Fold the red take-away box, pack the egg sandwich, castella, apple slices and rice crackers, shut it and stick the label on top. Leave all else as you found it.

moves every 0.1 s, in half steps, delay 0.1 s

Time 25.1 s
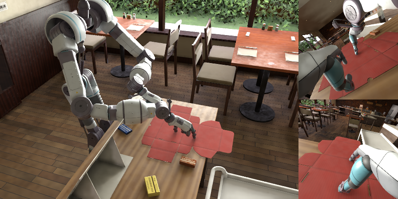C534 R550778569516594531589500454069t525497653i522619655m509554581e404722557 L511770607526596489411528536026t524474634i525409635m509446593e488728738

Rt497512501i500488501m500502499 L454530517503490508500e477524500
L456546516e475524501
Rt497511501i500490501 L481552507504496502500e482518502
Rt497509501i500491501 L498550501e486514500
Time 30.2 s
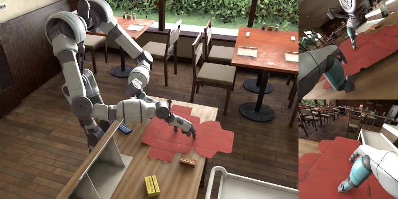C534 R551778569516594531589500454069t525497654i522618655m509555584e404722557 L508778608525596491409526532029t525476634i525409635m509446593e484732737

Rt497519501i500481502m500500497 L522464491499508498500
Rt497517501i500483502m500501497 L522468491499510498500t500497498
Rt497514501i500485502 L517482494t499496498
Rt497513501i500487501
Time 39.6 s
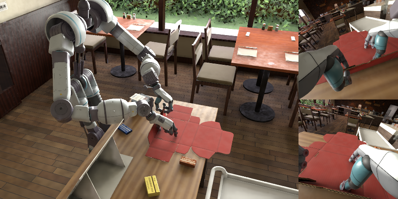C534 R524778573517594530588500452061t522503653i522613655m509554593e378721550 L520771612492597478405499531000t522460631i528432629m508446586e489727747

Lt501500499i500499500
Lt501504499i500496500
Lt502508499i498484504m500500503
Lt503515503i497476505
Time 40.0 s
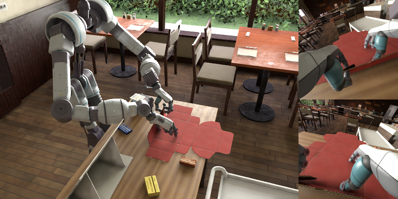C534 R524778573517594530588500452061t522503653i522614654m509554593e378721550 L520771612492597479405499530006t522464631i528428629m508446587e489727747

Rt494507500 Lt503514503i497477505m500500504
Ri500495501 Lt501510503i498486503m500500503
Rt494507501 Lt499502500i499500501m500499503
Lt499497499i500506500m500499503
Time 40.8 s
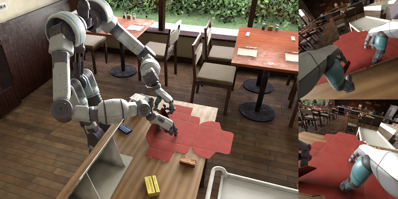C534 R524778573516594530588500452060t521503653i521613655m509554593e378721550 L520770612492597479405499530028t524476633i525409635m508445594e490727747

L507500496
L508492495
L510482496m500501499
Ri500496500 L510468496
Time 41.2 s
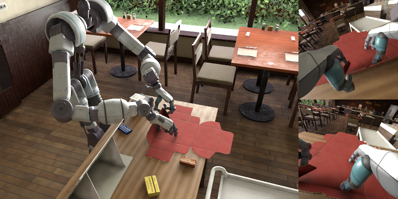C534 R524778573516594530588500453060t521503653i521612655m509554593e378721550 L521769612492597479405499530028t524475633i525409635m508445594e490726747

Rt494506500 L510454496t500499501i500502500e520480495
L514454496500506500500t500497500i501505499m500500497e525474503
Ri500497501 L527472502500520496500t500499500i500499500m500499500
L536492506499532494500i500498500m500500501
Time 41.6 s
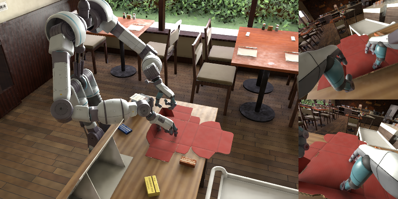C534 R524778573516594530588500453060t521503653i521612654m509554593e378721550 L523760611492597479406500533024t524473633i525412635m508446592e493723746

Rt494505500 L543498509497538492500t500501500
L544500506496538493500
L544498506496538493500
Ri500498500 L542498507494538494500e524458535
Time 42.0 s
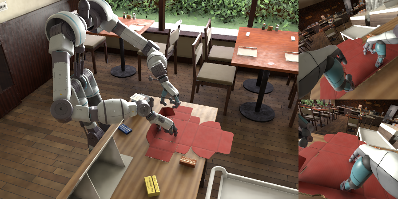C534 R524777573516594530588500453060t521503653i521612655m509554593e378721550 L530759613492598479418506556026t524474633i525410635m508446593e498716753

L543498509496536493500
L542498507496536493500
Rt494504500 L542500507496538493500
Ri500499500 L542500507494538494500
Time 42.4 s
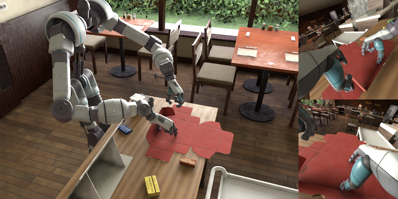C534 R524778573516594530588500453060t521503653i521612655m509554593e378721550 L538757615493598479436511576026t524474633i525410635m508446593e503708759

L543498509494536494500
L542498507497536495500
L544498506496538493500
L544498506496538493500
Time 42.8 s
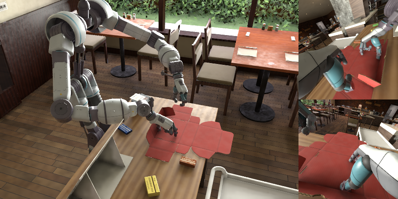C534 R524778573516594530588500453060t521503653i521612655m509554593e378721550 L546756617492597479458516589026t524474633i525410635m508446593e508699761

Ri500499500 L545500507496536493500e516476488
L545498507497536495500e512486481
Rt494503500 L542498507497536495500e506498475
Ri500500501 L541498505496538493500e502506466
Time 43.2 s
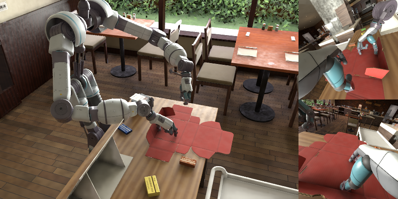C534 R524778573516594530588500453060t521503653i521613654m509554593e378721550 L554755619492597478484520597026t524474633i525410635m508446593e511694758

L543500504496538493500
L545506505497536492500
L546510502497536492500
Ri500501499 L548522498497536492500
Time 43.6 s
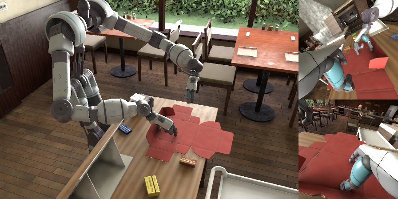C534 R524777573517594530588500452059t521504653i521612655m509554593e378721550 L562754621492597477511524597026t524474633i525410635m508446593e511696750

L554540492497534492500
Rt495502500 L552564484499526494500
L546586476
Ri500501500 L534582474
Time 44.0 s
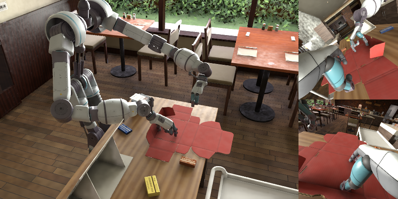C534 R524778573516594530588500452060t521503653i522612654m509554593e378721550 L572763619491597476532526591026t524474633i525410635m508446593e511697732

L518550484503500498500
L510516494
hold
Ri499502500
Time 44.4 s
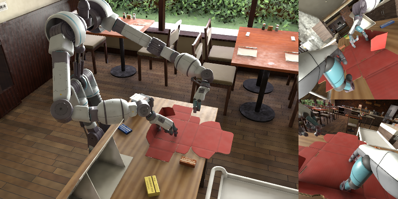C534 R524778573516594530588500453060t522503653i522612655m509554593e378721550 L574771617491597477533525591026t524474633i525410635m508446593e509697719

Rt494501501
hold
Rt494501500 L502508496
hold
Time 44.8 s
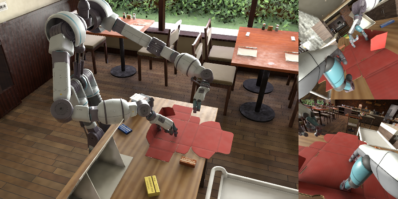C534 R524777573516594530588500453060t521503654i521613655m509554593e378721550 L575771617492597477533524591026t524474633i525410635m508446593e509697719

hold
hold
L506540501
Rt494500500i500502500 L506574506501498502500
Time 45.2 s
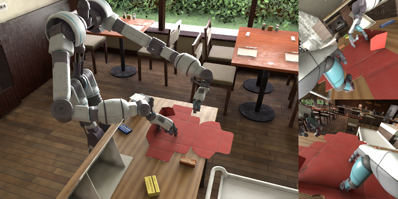C534 R524777573516594530588500453060t521503654i521613655m509554593e378721550 L575771617492597477533524591026t524474633i525410635m508446593e509697719

Rt494500499 L502578503
L504550495
L503526489
L497520483
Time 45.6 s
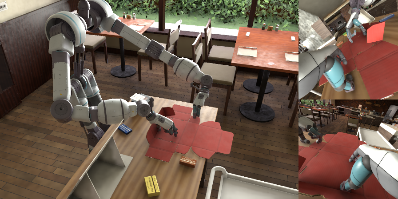C534 R524778573517594530588500452060t521503653i521613655m509554593e378721550 L575782618491597477531524592026t525474633i525410635m508446593e506699710

L491518475
Rt494499500i500501499 L489516467
Ri500500499 L493508474
L497498488497500502500e506504517
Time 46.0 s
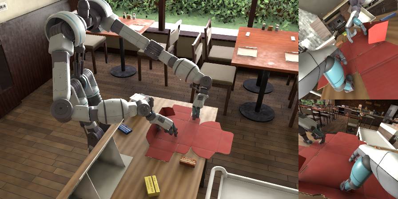C534 R524778573516594530588500453060t521504653i521614654m509554593e378721550 L574783614492597479532523592027t524475633i525410635m508446593e505698705

Rt494499500 L498490489494500501500
L498482489494500501500
Rt495499500i500500501 L496476486492500503500
L494472483t500497499
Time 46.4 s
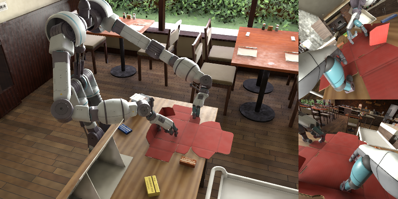C534 R524778573516594530588500453061t521503653i521613654m509554593e378721550 L573780614492597476531525592028t524476634i525410635m508446593e506699710

L492472479495496503500
L491472475496494500500t500496498
L492486479
hold
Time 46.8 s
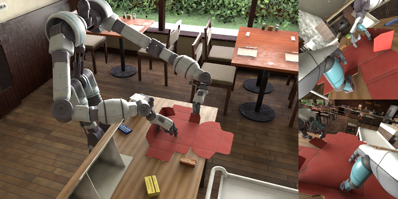C534 R524777573516594530588500452061t521503653i521613655m509554593e378721550 L573772611493596473529528592027t524475633i525410635m508446593e507699717

Lt501497499
hold
Ri501501500 L496508486t501498500
L491496475498496501500t501499501
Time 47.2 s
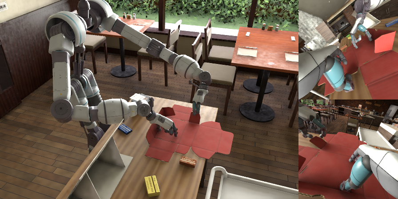C534 R524778573516594530588500452060t521503653i521613655m509554593e378721550 L573772611493596473528528592025t524473632i525410635m508446593e508699718

L485484460497492499500
L480484449497490499500t501499502
L479494444496492500500t501500502e497504499
L480506442494492501500t501501503
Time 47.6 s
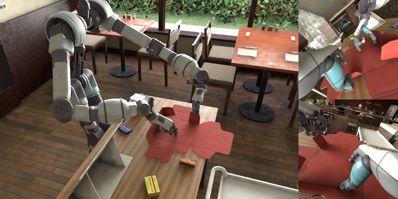C534 R524778573516594530588500452061t521503653i522614655m509554593e378721550 L570766604495596471524529593024t523472631i525410635m508446593e508700720

Ri500499500 L479518444494494501500
Rt495498500 L479532444502498499500t501504504
L482542448513500494500t501507505
Ri499499500 L487534449520500490500t501504502
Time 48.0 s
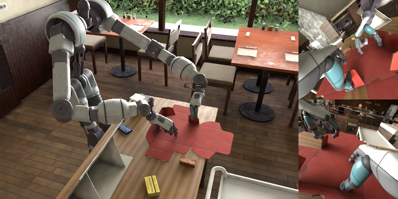C534 R524778573516594530588500453061t522503654i522614655m509554593e378721550 L566770593496596472521529593025t525473634i525410635m508446593e506700715

Rt494498499 L489538460521498492500
L490542469514498496500t500501500
Rt494499499 L493542478t499500499
L497536480
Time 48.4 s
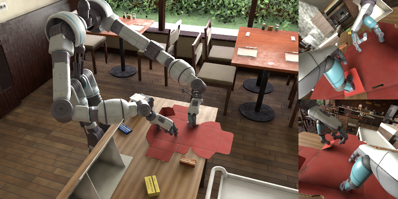C534 R524778573516594530588500453061t522502653i522613655m509554593e378721550 L564776587500599483522517596028t525476635i525410635m508446593e504698703

R496536505i499500500 L499530487t499499498
R496512505e487502501 L502504499
R497482502t497503500i500498500 L508478516499500498500
R507446493498506497500t499505500i500494500 L516458533491500501500e524496565
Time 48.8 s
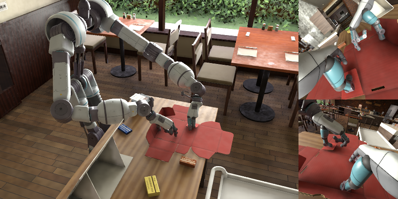C534 R523777573516594530588500452060t520503653i521614655m509554593e378721549 L563779585501599483522516596027t524475633i525410635m508446593e502699699

R517422485500512500500t503509500i500491500 L516456544483500506500t500499500e518502567
R516446476501522506500t503510496i500490494 L515468554479500511500e507516564
R514482470502532511500t503511489i502490489 L515478554479502511500t500501500i499498500
R513502464503536512500t503511483i503491484 L504460545489504505500t499505506i498494506
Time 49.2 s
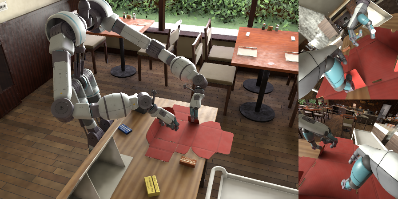C534 R526764569518594528582501443043t521514651i521601651m509554593e380718548 L567769594498596472521528594027t524474633i525409635m508446593e507699713

R514504463503536512500i503492487 L489430531501506497500t497508512i498493511
R511504465502536515500t501504491i501497492 L457432525513510487500t497510515i497491515
R509506466502536515500t501506496i500499501 L430460527519514481500t499508513i499491513e526462568
R509506466502536515500t501513495i501493501m500500497 L417480526521518477500t502509508i500495507e525460560
